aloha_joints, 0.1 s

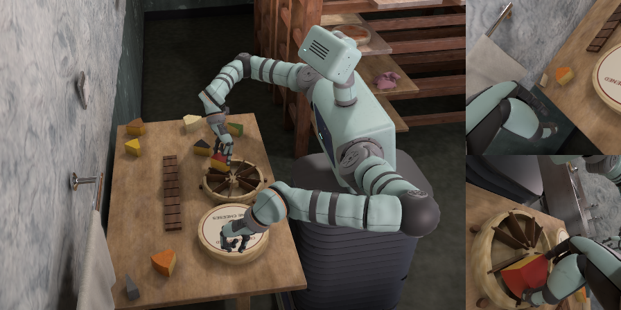R joints 72 66 -54 117 130 -71 -47, 442 -102 108, 26 16 -95, -50 87 1, 37, tips 13 9 105, 13 79 107, 5 38 53. L joints 60 117 -45 124 111 -54 41, 460 373 195, 0 0 -100, -99 17 0, 6, tips 13 -26 105, 13 -53 105, 5 -37 62. Torso joints 174. Base. Camera 550 1127 1098, -9 -78 -62, -99 13 -2
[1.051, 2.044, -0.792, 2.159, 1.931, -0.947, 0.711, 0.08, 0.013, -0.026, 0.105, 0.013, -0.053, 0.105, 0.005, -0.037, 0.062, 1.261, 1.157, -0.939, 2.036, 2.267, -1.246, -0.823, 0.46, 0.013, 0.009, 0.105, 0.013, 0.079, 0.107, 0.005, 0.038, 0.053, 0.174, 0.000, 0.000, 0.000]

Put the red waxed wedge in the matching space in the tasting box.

[1.051, 2.045, -0.792, 2.159, 1.931, -0.946, 0.711, 0.08, 0.013, -0.025, 0.105, 0.013, -0.053, 0.106, 0.005, -0.037, 0.062, 1.244, 1.149, -0.944, 2.033, 2.246, -1.237, -0.832, 0.27, 0.014, 0.021, 0.104, 0.012, 0.074, 0.108, 0.005, 0.038, 0.053, 0.174, 0.000, 0.000, 0.000]
